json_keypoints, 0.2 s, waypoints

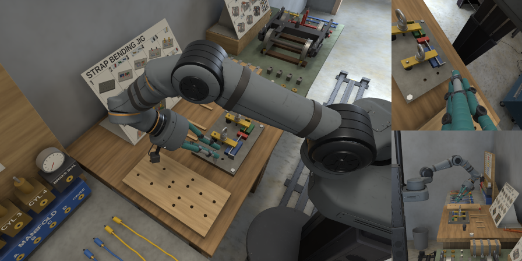R 416 75 119, -67 -31 -67, -71 1 70, 16. Base. Camera 298 487 741, 25 -58 -77, -93 -37 -2
{"arm": {"points": [495.8, 112.9, 200.4, 428.6, 75.0, 106.7, 402.6, 75.5, 132.2]}, "base": [0.0, 0.0, 0.000]}

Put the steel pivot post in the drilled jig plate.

{"arm": {"points": [493.2, 89.7, 199.7, 417.5, 49.6, 114.4, 397.1, 59.6, 132.8]}, "base": [0.0, -0.1, 0.000]}
